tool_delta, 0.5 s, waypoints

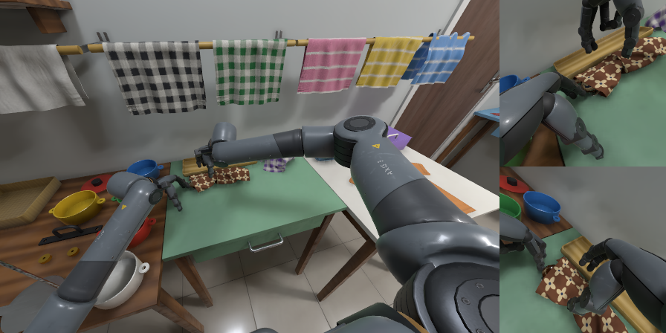R -179 454 524, -14 99 -8, -59 -2 81, 63, tips 16 7 123, 27 87 125, 6 87 124, -13 40 66. L -265 514 436, 33 94 5, 11 2 -99, 95, tips 16 11 123, 28 -96 126, 6 -105 125, -13 -40 67. Base. Head -17 40. Camera 1318, 0 64 77, 100 0 0

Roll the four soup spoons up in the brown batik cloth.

R526512537499503501500t500500500i500500500m500500500r500500500 L500500501500500500499t500500500i500501500m500500500r500500500 B500500500
